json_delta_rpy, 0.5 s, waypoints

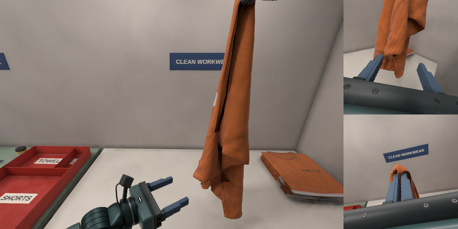R 554 -151 1586, 98 7 -18, 8 -100 0, 4. L 452 9 1096, 54 -84 -3, -84 -54 0, 75. Base. Head 3 22. Camera 122 5 1466, 93 5 -37, 5 -100 0

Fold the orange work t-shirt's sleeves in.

{"right": {"position": {"x": -0.2, "y": 0.0, "z": 0.4}, "rotation": {"roll": 0.0, "pitch": -0.1, "yaw": 0.1}, "grip": 0.02}, "left": {"position": {"x": 29.5, "y": -51.6, "z": 5.2}, "rotation": {"roll": -1.3, "pitch": -1.2, "yaw": 7.6}, "grip": 0.75}, "base": {"forward": 0.2, "left": -0.1, "turn_left": 0.0}}
